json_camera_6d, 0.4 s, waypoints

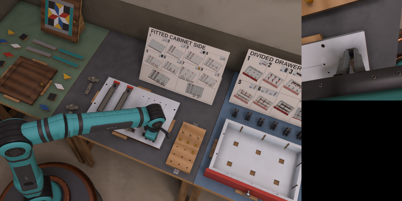R 17 179 1516, 1 52 86, -40 79 -47, 11. Camera 1425, -1 -52 -85
{"arm": {"position": [0.017, 0.179, 1.516], "rotation": [0.916, 0.338, -0.217, -0.402, 0.785, -0.471], "gripper": 0.011}}

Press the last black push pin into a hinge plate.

{"arm": {"position": [0.017, 0.179, 1.516], "rotation": [0.915, 0.343, -0.212, -0.403, 0.783, -0.474], "gripper": 0.000}}
